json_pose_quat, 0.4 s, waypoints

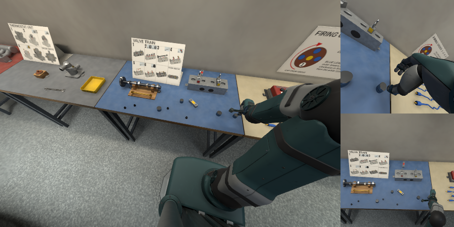R 517 -132 91, 24 -8 -97, 92 -30 26, 44, tips 15 18 125, 21 76 125, 4 76 125. Base. Camera 8 191 680, 52 14 -84, 26 -97 0
{"arm": {"position": [0.517, -0.132, 0.091], "rotation": [0.105, 0.801, 0.584, 0.075], "gripper": 0.044, "thumb": [0.015, 0.018, 0.125], "index": [0.021, 0.076, 0.125], "middle": [0.004, 0.076, 0.125]}, "base": [0.000, 0.000, 0.000]}

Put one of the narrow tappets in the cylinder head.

{"arm": {"position": [0.523, -0.133, 0.062], "rotation": [0.000, 0.808, 0.590, -0.001], "index": [0.021, 0.077, 0.125]}}
